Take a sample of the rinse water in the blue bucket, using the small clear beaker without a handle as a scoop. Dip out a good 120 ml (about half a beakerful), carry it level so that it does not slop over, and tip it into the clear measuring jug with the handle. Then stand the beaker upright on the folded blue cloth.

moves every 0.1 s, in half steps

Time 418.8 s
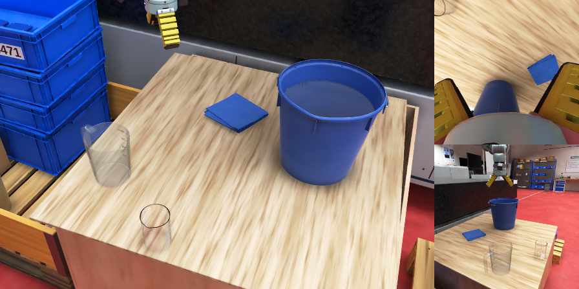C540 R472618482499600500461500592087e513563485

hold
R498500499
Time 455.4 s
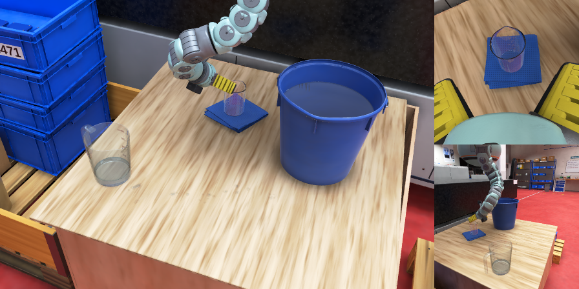C540 R503680532549564559577500436087e511623495

hold
hold
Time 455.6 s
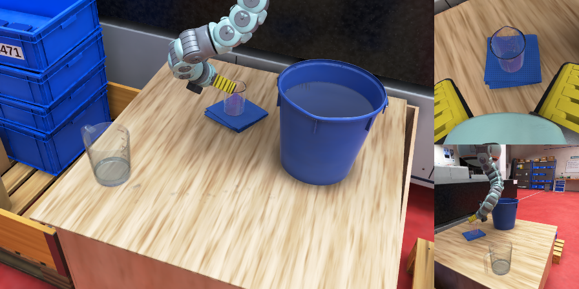C540 R503680532549564559577500436087e511623495

done
